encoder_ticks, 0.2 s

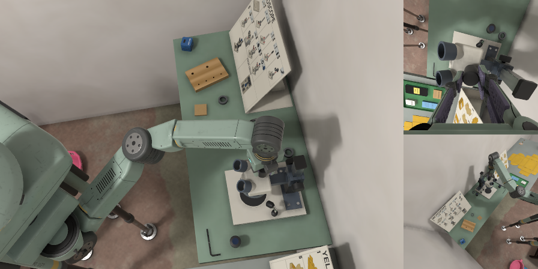R joints -82 113 78 57 76 111 -124, 609 463 283, 0 1 -100, 60 80 1, 30. Torso joints 599. Base. Camera 730 127 1295, -30 30 -90, 84 54 -10
1117,3339,2939,2699,2911,3316,637,30,599,0,0,2048

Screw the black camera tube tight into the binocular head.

1118,3329,2922,2699,2925,3324,939,20,599,0,0,2048
